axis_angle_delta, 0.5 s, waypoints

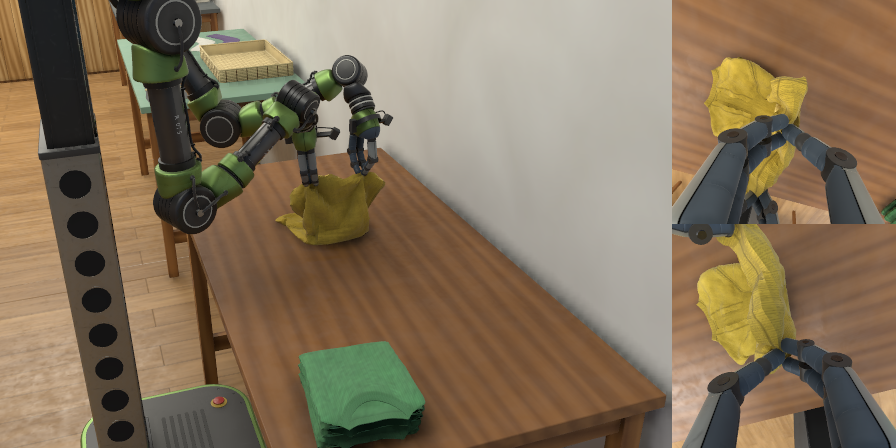R 413 -23 178, 10 1 -100, -26 -96 -4, 0, tips 0 -8 144, 12 5 147, -12 5 145. L 550 -20 185, -5 2 -100, 25 -97 -4, 0, tips 0 7 145, 12 -4 147, -12 -4 147. Base. Camera -49 -1675 876, 27 86 -43, 95 -31 -3

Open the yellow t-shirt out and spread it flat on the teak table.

right position: -0.1 -13.3 -10.0; rotation: 0.95 -0.27 -0.17 11.4; thumb: 0.0 1.0 -0.4; index: 0.0 -0.9 -0.4; middle: 0.0 -0.6 -0.2
left position: -0.1 -13.8 -10.5; rotation: 0.82 -0.11 0.56 5.0; thumb: 0.0 -1.4 -0.7; index: 0.0 1.1 -0.5; middle: 0.0 1.2 -0.5
base: 0.0 0.0 0.0
